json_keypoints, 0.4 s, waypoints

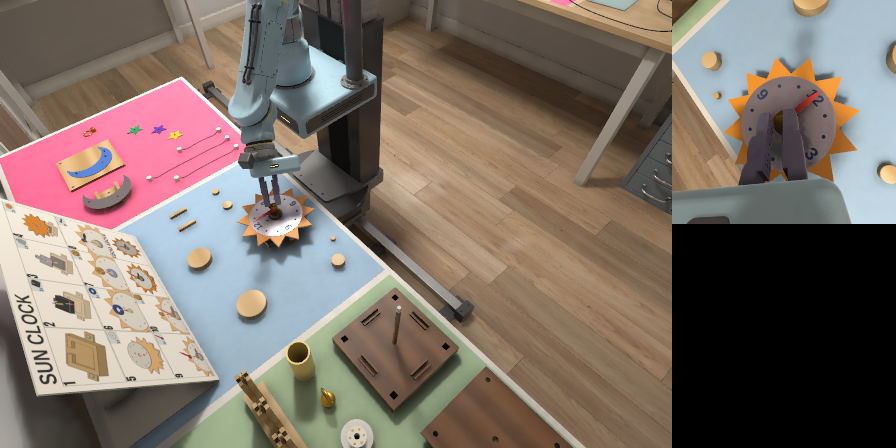R 461 487 887, 37 61 -70, 85 -52 -1, 11. Base. Camera 696 1041 1525, -36 -50 -79, -76 65 -6
{"arm": {"points": [416.8, 413.6, 970.6, 448.1, 495.1, 886.8, 474.3, 478.9, 886.5]}, "base": [0.0, 0.0, 0.000]}

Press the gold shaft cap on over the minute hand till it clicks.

{"arm": {"points": [417.3, 414.7, 975.7, 452.4, 492.4, 890.7, 470.0, 481.6, 890.6]}, "base": [-0.1, 0.1, 0.000]}
